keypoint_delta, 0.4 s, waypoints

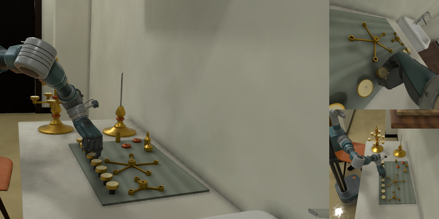R -239 454 1258, 1 100 0, 79 0 -61, 21, tips 15 20 124, 15 70 125, 7 44 71, -10 40 64, -21 39 57. Base. Camera 495, 1 20 98, 100 -7 0

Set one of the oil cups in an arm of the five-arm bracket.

R502483500511499491488499509t501514497i502486496m500500495r500500495l501501497 B500500500
